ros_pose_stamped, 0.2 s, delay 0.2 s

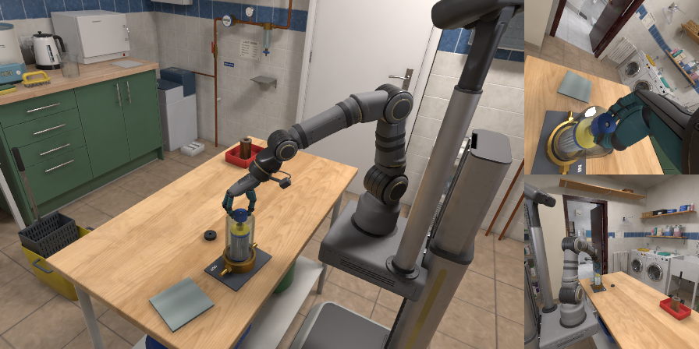R 359 359 1008, 0 1 -100, 71 70 1, 29, tips 14 15 104, 18 57 106, 3 55 105. Base. Camera -34 975 1558, 41 -76 -50, -86 -50 6
pose: {position: {x: 0.3593, y: 0.3589, z: 1.0081}, orientation: {x: -0.387, y: -0.922, z: -0.005, w: 0.002}}
gripper: {position: 0.0286}
thumb: {thumb_x: 0.0139, thumb_y: 0.0146, thumb_z: 0.1045}
index: {index_x: 0.0177, index_y: 0.0567, index_z: 0.1056}
middle: {middle_x: 0.0033, middle_y: 0.0549, middle_z: 0.1049}
base: {forward: 0.0000, left: 0.0000, turn_left: 0.000}

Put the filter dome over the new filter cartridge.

pose: {position: {x: 0.3593, y: 0.3589, z: 0.9974}, orientation: {x: -0.387, y: -0.922, z: -0.005, w: 0.002}}
gripper: {position: 0.0137}
thumb: {thumb_x: 0.0158, thumb_y: 0.0357, thumb_z: 0.0994}
index: {index_x: 0.0171, index_y: 0.0421, index_z: 0.1009}
middle: {middle_x: 0.0039, middle_y: 0.0497, middle_z: 0.1030}
base: {forward: 0.0001, left: -0.0001, turn_left: 0.000}
